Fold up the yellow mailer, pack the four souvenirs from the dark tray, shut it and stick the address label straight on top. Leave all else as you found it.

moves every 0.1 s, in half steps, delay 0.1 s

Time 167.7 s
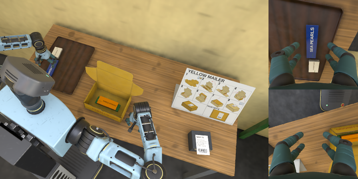C560 R532775352500600500414500551050t519467631i519533631m481533631r481467631e539703277 L387796457500600500401500516072t519544631i519456631m481456631r481544631e326719416

hold
L499500497
hold
L500506500t500494500i500505500m500504500r500495500
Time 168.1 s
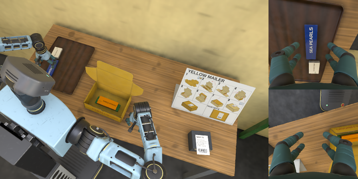C560 R532775352500600500414500551050t519467631i519533631m481533631r481467631e539703277 L387797457500600500402500518072t518544631i519456631m481456631r481544631e326719416

L507536503500502500500
L515568506m500504500r500495500
L513582505i500502500r500498500e529538520
L509576504t500493500i500509499m500510499r500490499
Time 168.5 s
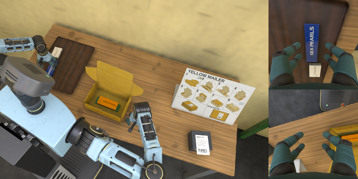C560 R532775352500600500414500551050t519467631i519533631m481533631r481467631e539703277 L388804458500600500402500518062t519539631i519460631m481460631r481539631e328722417

L503550499t500497500i500504500m500503500r500496500
Lt500501500i500501500m500501500r500501500
Li500497500r500504500
hold
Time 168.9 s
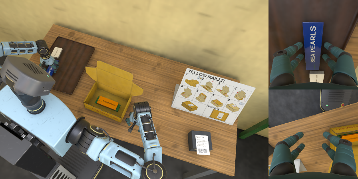C560 R532775352500600500414500551050t519467631i519533631m481533631r481467631e539703277 L389812458500600500402500518056t519536631i519464631m481464631r481536631e331726419

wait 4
L500498500
hold
hold
hold
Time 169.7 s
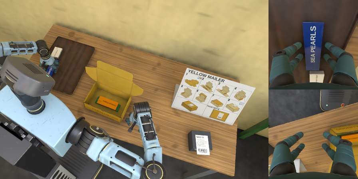C560 R532775352500600500414500551050t519467631i519533631m481533631r481467631e539703277 L389812458500600500402500518060t519538631i519462631m481463631r481538631e331726419

Lt500494500i500506500m500506500r500494500
L501500498t500488500i500512500m500512500r500488500
Lt500488500i500512500m500512500r500488500
Lt500489500i500511500m500511500r500488500
Lt500497499i500505499m500506498r500495499
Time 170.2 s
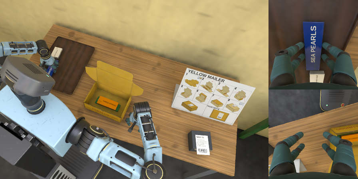C560 R532775352500600500414500551050t519467631i519533631m481533631r481467631e539703277 L389812458500600500402500518043t519529631i519470631m481470631r481530631e331726419

Lt500492498i500513497m500514496r500487497
Lt500487496i500522494m500522493r500480494
Li500521494
Lr500480494
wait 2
L498462499
L501426498
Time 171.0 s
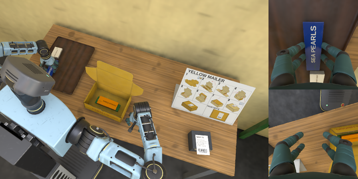C560 R532775352500600500414500551050t519467631i519533631m481533631r481467631e539703277 L389812458500600500402500518039t519527630i519472631m481472631r481528631e331726419

L504392495500496500500
L511384487500484500500
L533404470500456500500
L559436452498428499500
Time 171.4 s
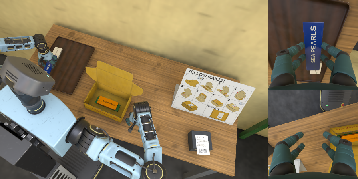C560 R532775352500600500414500551050t519467631i519533631m481533631r481467631e539703277 L390796458500600501401500514039t519527630i519472631m481472631r481528631e328721418

L577466438498404499500
L587482430498394499500
L589488429500390500500
L590490427500390500500e555540534
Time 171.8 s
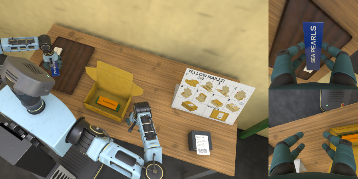C560 R532776352500600500414500551050t519467631i519533631m481533631r481467631e539703277 L403790448500600500407500463039t519527630i519472631m481472631r481528631e331723420

L592492422500390500500
L596492417498394499500
L602492402501412498500
L608494387501436498500
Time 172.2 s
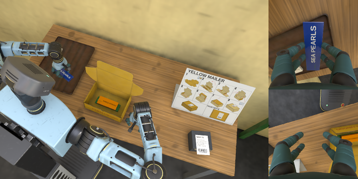C560 R532775352500600500414500551050t519467631i519533631m481533631r481467631e539703277 L418789436499600500445500416039t519527630i519472631m481472631r481528631e341730426

L615494379501462498500
L620496383
L624496400
L628496416e653534499
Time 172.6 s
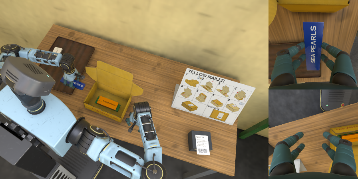C560 R532775352500600500414500551050t519467631i519533631m481533631r481467631e539703277 L438788418499600500465500406039t519527630i519472631m481472631r481528631e360741430

L633496433e652520490
L634498442e647510479
L634498446e642504471
L635498449e637496461
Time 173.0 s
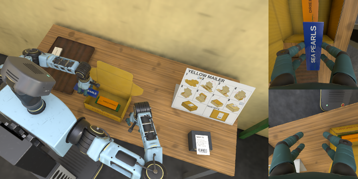C560 R532776352500600500414500551050t519467631i519533631m481533631r481467631e539703277 L460788407499600500465500406039t519527630i519472631m481472631r481528631e385746429

L634500451e632488452
L629506453
L607536468
L577566484
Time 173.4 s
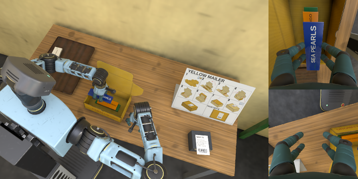C560 R532776352500600500414500551050t519467631i519533631m481533631r481467631e539703277 L482789399498600500465499406039t519527630i519472631m481472631r481528631e408745422

L541580499
L518578505
L504564506
L498550506
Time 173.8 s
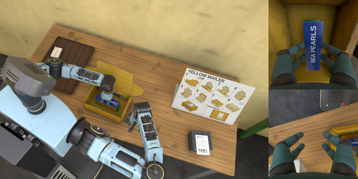C560 R532776352500600500414500551050t519467631i519533631m481533631r481467631e539703278 L490801398499600500465500406039t519527630i519472631m481472631r481528631e416746416

L497532503
hold
L497506501
hold
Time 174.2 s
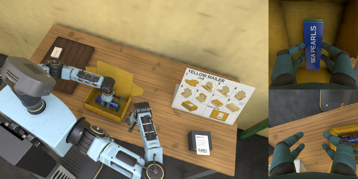C560 R532776352500600500414500551050t519467631i519533631m481533631r481467631e539703277 L490806398500600500465500406039t519527630i519472631m481472631r481528631e415748414

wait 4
L496498500
hold
hold
hold
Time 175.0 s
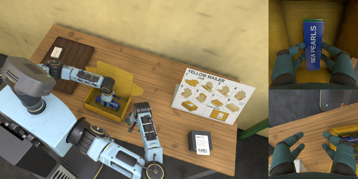C560 R532776352500600500414500551050t519467631i519533631m481533631r481467631e539703277 L490806399500600500465500406039t519527630i519472631m481472631r481528631e415748414

hold
Lt500494499i500510498m500510498r500490498
Lt500501500i500501500m500501500r500501500
Lt500502500i500498500m500498500r500502500
Lt500504500i500496500m500496500r500504500
Lt500510500i500489500m500489500r500510500
Lt500523500i500477499m500477499r500523500
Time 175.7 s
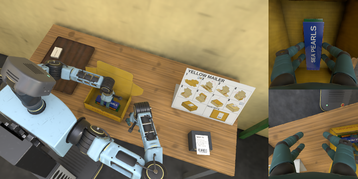C560 R532776352500600500414500551050t519467631i519533631m481533631r481467631e539703277 L490806399500600500465500406045t519531631i519469631m481469631r481531631e415749414

Lt500527501i500471500m500471500r500529500
Lt500521500r500523500
hold
Li500495499
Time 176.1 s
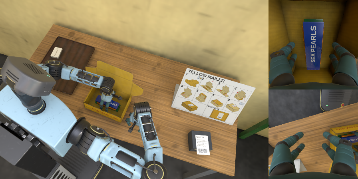C560 R532776352500600500414500551050t519467631i519533631m481533631r481467631e539703277 L490806399500600500465500406100t518558631i519442632m481442632r481558632e415748414

hold
Lt500501500
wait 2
L496498500
hold
L496476499
L496440494
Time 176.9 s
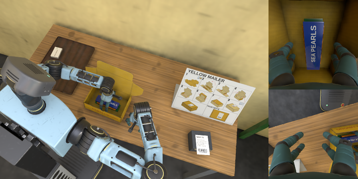C560 R532776352500600500414500551050t519467631i519533631m481533631r481467631e539703277 L490806399500600500465500406105t518561631i519440631m481439631r481561631e415749415

L478408496e493474529
L447398505e468476545
L404416521e430486559
L367446539
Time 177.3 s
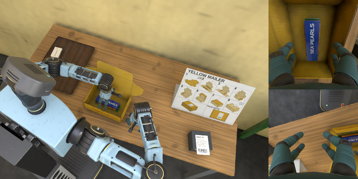C560 R532776352500600500414500551050t519467631i519533631m481533631r481467631e539703277 L487795398501600501465501406105t518561631i519439631m481439631r481561631e413746418

L341476552
L328492558
L324498563
L326502568
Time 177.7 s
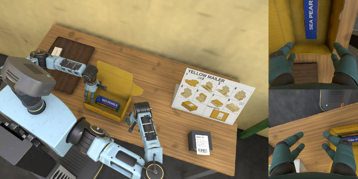C560 R532776352500600500414500551050t519467631i519533631m481533631r481467631e539703277 L464788406502600501465501406105t518561631i519439631m481439631r481561631e392746428

L336502583
L347502602e329444499
L362502620499498504500
L375504636499496504500
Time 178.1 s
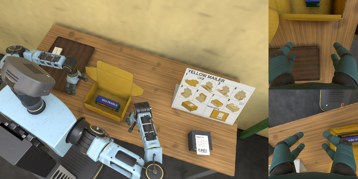C560 R532776352500600500414500551050t519467631i519533631m481533631r481467631e539703277 L438788418501600501465501406105t518561631i519439631m481439631r481561631e362742430

L388502646499494502500
L397502651501492503500
L404502656502490501500
L407502659502488501500
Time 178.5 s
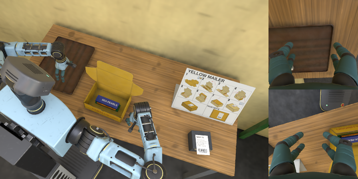C560 R532776352500600500414500551050t519467631i519533631m481533631r481467631e539703277 L419789441500600499467499405105t518561631i519439631m481439631r481561631e343732427

L409502660502486501500
L411502661502486501500
L411502659502486501500
L411504659504486501500
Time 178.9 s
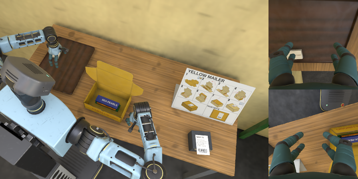C560 R532775352500600500414500551050t519467631i519533631m481533631r481467631e539703277 L404789467500600499474499403105t518561631i519439631m481439631r481561631e339728425

L423520633504488501500e540502524
L447546593504492501500e540510519
L470554551e530514511
L488540521504498501500
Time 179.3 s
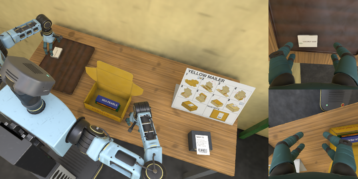C560 R532775352500600500414500551050t519467631i519533631m481533631r481467631e539703277 L391792490501600499481499402105t518561631i519439631m481439631r481561631e345729429

hold
hold
hold
hold
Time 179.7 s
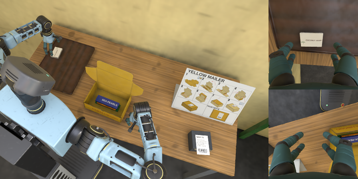C560 R532775352500600500414500551050t519467631i519533631m481533631r481467631e539703277 L389797492500600500482500402105t518561631i519439631m481439631r481561631e347730429

hold
L499500497
L500500496
L501500496
L501500496
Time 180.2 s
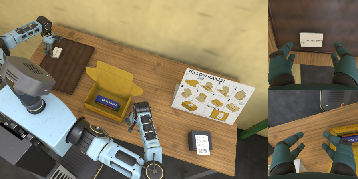C560 R532775352500600500414500551050t519467631i519533631m481533631r481467631e539703277 L389797492500600500482500402105t518561631i519439631m481439631r481561631e347730429

hold
hold
L501500498500474500500t500494500i500507500m500505500r500495500
L503500499500448500500t500488500i500513500m500511500r500489500
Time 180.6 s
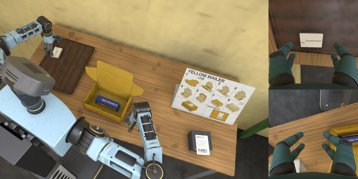C560 R532775352500600500414500551050t519467631i519533631m481533631r481467631e539703277 L389798492500600500482500402105t518561631i519440631m481439631r481561631e347731429

L504502500500422500500t500488500i500513500m500511500r500489500
L506502500500410500500t500489500i500512500m500511500r500489500
L506504500500402500500t500496500i500505500m500510500r500490500
L504502501500400500500t500495500i500505500m500504500r500496500
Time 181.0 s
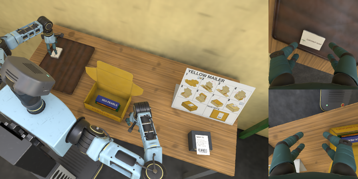C560 R532775352500600500414500551050t519467631i519533631m481533631r481467631e539703277 L390798492500600500524500403077t518547631i519453631m481451631r481549631e348732429

L504502501500400500500t500496500m500504500r500496500
L504504500500400500500t500499500i500503500m500501500r500499500
L504504500502400501500t500494500i500511500m500510500r500490500
L504504500502402501500t500498500i500504500m500502500r500498500e506502502
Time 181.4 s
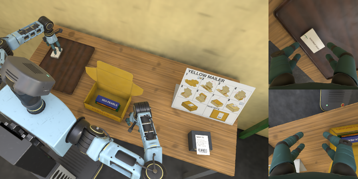C560 R532775352500600500414500551050t519467631i519533631m481533631r481467631e539703277 L391799493500600499572500431070t518543631i519457631m481456631r481544632e349733429

L506502502502410501500t500492499i500512499m500511499r500489499
L504502501500424500500t500502500i500496500m500498500r500502500
L503500499500448500500
L501500498m500495500r500505500
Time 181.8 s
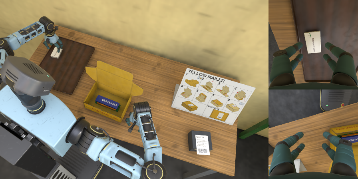C560 R532775352500600500414500551050t519467631i519533631m481533631r481467631e539703277 L392799493500600500596500474060t519539631i519463631m481462631r481538631e350734430

hold
hold
hold
L499530497i500499500m500499500r500501500
L498558499
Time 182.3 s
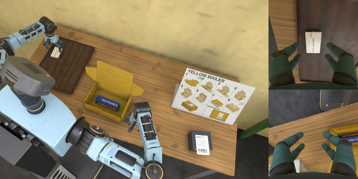C560 R532775352500600500414500551050t519467631i519533631m481533631r481467631e539703277 L392800493500600500598500481068t518542631i519458631m481458631r481542631e351734430

L498574499i500499500
L498566499
L499544497
L499522497
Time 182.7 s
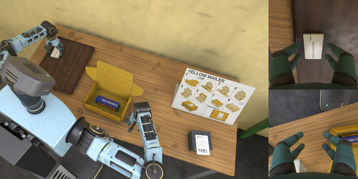C560 R532775352500600500414500551050t519467631i519533631m481533631r481467631e539703277 L392809493500600499598500481069t518542631i519458631m481458631r481543631e354737429

hold
hold
hold
hold
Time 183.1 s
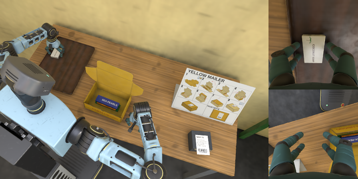C560 R532775352500600500414500551050t519467631i519533631m481533631r481467631e539703277 L392812493500600500598500481069t518542631i519458631m481457631r481543631e354739429

L499498497500498500500
Lt500489500i500512500m500511500r500489500
hold
Lt500489500i500512500m500511500r500489500
Lt500498499i500503499m500503499r500497499
Lt500494498i500510498m500509498r500491498
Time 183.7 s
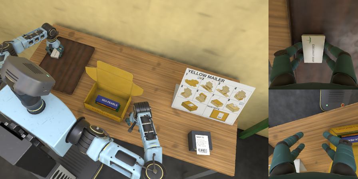C560 R532775352500600500414500551050t519467631i519533631m481533631r481467631e539703277 L392812493500600500598500482052t519534631i519466631m481465632r481534632e354739429

Lt500488497i500518496m500518496r500483496
Lt500485497i500522495m500522495r500479495
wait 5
L500496500
hold
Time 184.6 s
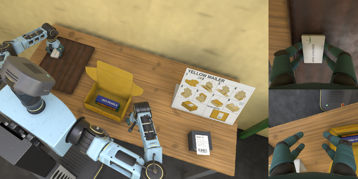C560 R532775352500600500414500551050t519467631i519533631m481533631r481467631e539703277 L392812493500600500598500482049t519532630i519467631m481467631r481533631e354739429

hold
hold
L499460497
L500422496500502500500
L504386489501510498500
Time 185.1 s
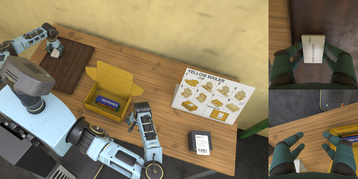C560 R532776352500600500414500551050t519467631i519533631m481533631r481467631e539703277 L392811493500600500598500482049t519532630i519467631m481467631r481533631e354738429

L511380472500522500500
L531404437500552500500e457462494
L548440398500580500500
L562470372497604501500
